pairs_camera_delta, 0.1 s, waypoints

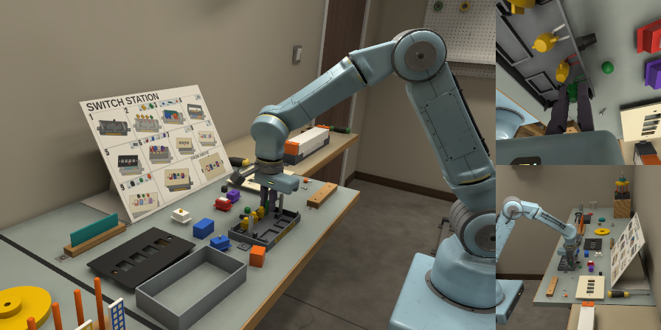R 44 95 909, -6 94 34, -76 -26 59, 13. Camera 437, 5 -94 -34

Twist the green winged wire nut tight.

position x=+4 y=-2 z=+3 rotation rx=-2.6 ry=+37.6 rz=+13.5 grip=-3
